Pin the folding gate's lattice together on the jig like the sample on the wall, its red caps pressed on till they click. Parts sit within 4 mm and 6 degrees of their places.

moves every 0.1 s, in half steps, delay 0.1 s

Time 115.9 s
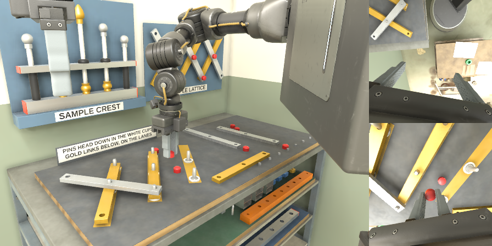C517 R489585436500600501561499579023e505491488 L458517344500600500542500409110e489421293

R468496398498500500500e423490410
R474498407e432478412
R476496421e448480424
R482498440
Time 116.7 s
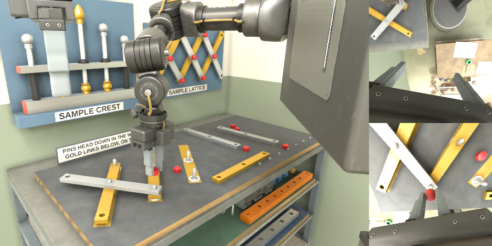C517 R481585411500600500561500579023e488489465 L458517344500600500542500409110e489421293

R500500500
hold
R500510498
R500532500
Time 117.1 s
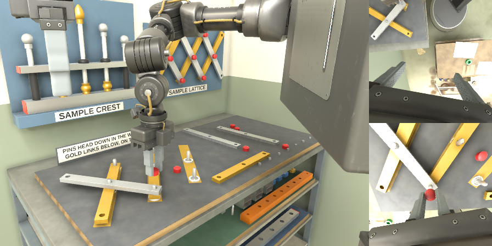C517 R481585411500600500561500579023e488489465 L458517344500600500542500409110e489421293

R500542500
R500536500
R500526500
R500524500
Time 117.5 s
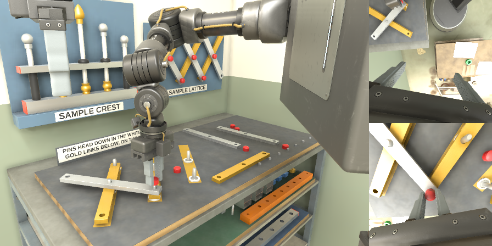C517 R481593411500600500561500579023e488495464 L458517344500600500542500409110e489421293

R500520500
R500516500
R502514500
R500516500
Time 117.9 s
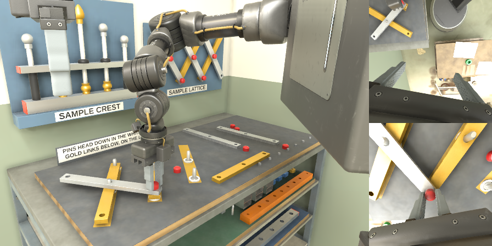C517 R481595411500600500561500579023e488497464 L458517344500600500542500409110e489420293

hold
hold
R500508500
R500500500500500500510
R500500500500500500509
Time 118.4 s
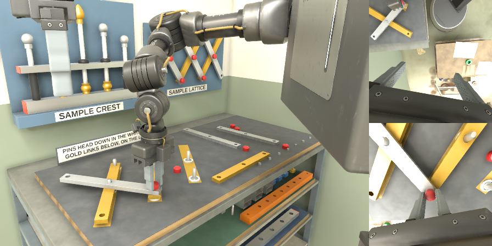C517 R481595411500600500561500579023e488497464 L458517344500600500542500409110e489421293

hold
hold
R502494500
R502478500
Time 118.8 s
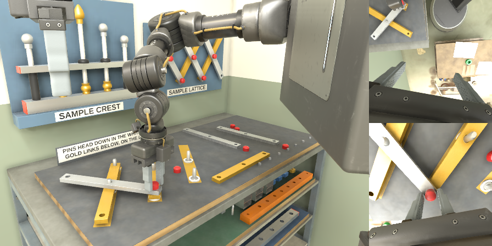C517 R481595411500600500561500579032e488497464 L458517344500600500542500409110e489421293

R500460500
R500454500
R500462500
R500478500
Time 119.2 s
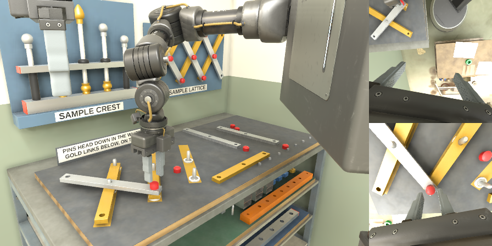C517 R481587411500600500561500579032e488491465 L458517344500600500542500409110e489421293

hold
hold
R500500500
hold
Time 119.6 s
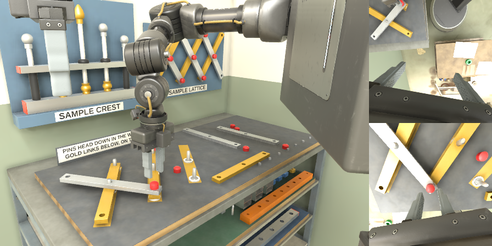C517 R481586411500600500561500579032e488490465 L458517344500600500542500409110e489421293

hold
B500500499
B500500493
B500500482
B500500468
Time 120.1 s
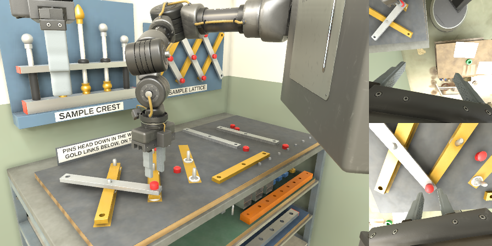C517 R483586413500600500563500578032e491490467 L458517347500600500539500408110e488421295

L501498506 B500500456
R503500506 B500500445
R503500506500502500500 B500500437
L502500502 B500500431
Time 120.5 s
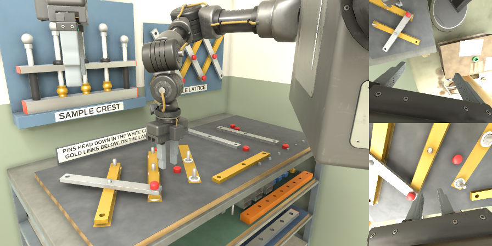C517 R493586428500600500574500567032e510490480 L458517367500600500524500403110e479420311

B500500426
L502500500 B500500424
B500500426
B500500429
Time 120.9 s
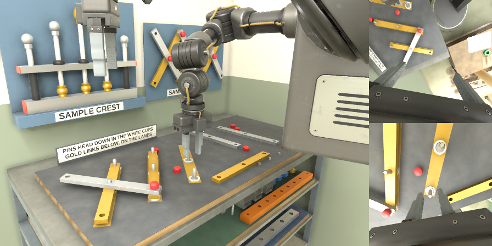C517 R512586446500600500588500548032e540490493 L464517395500600500502500400110e472421335

B500500434
L500500498 B500500443
B500500452
L497500496 B500500463
